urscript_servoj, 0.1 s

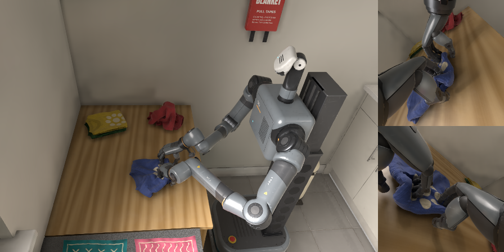R joints 14 14 -44 107 -16 -85 57, 533 -54 28, 8 -3 -100, 98 -17 8, 42, tips 17 17 123, 26 76 125, 6 76 124, -15 76 121. L joints 40 53 -57 110 70 -44 -12, 537 53 28, 3 -9 -100, -39 91 -10, 42, tips 17 -17 123, 26 -76 125, 6 -76 125, -15 -76 121. Torso joints 578. Base. Camera 641 967 1156, -14 -75 -65, -99 12 8
servoj([0.2447, 0.2373, -0.7594, 1.8716, -0.2790, -1.4914, 1.0034]) # right
rq_move(143) # right
set_thumb([0.017, 0.017, 0.123]) # right
set_index([0.026, 0.076, 0.125]) # right
set_middle([0.006, 0.076, 0.124]) # right
set_ring([-0.015, 0.076, 0.121]) # right
servoj([0.7001, 0.9248, -0.9912, 1.9121, 1.2277, -0.7713, -0.2023]) # left
rq_move(143) # left
set_thumb([0.017, -0.017, 0.123]) # left
set_index([0.026, -0.076, 0.125]) # left
set_middle([0.006, -0.076, 0.125]) # left
set_ring([-0.015, -0.076, 0.121]) # left
set_torso([0.578])
set_base([0.000, 0.000, 0.0000])

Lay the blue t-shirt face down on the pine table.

servoj([0.2443, 0.2367, -0.7577, 1.8840, -0.2787, -1.5028, 0.9981]) # right
set_index([0.026, 0.075, 0.125]) # right
set_middle([0.006, 0.077, 0.125]) # right
servoj([0.7009, 0.9326, -0.9862, 1.9234, 1.2300, -0.7762, -0.1970]) # left
rq_move(144) # left
set_middle([0.006, -0.077, 0.125]) # left
set_ring([-0.015, -0.075, 0.121]) # left
